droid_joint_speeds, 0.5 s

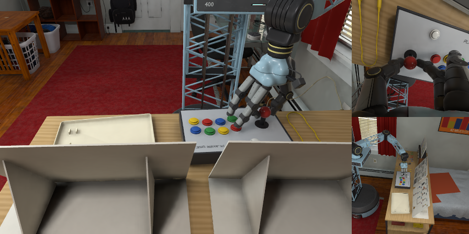R joints -59 85 -80 109 89 79 21, 681 88 102, 0 1 -100, 33 -94 0, 26, tips 0 -27 175, 30 103 174, 0 23 178, -30 95 176. Torso joints 583. Camera 1319 -153 537, -81 -3 -59, -4 100 0

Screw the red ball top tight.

[-0.01, 0.01, -0.01, 0.01, 0.01, 0.01, 1.50, 0.92, 0.000, 0.000, 0.000, 0.000, 0.000, 0.000, 0.000, 0.000, 0.000, 0.000, 0.000, 0.000, -0.002]
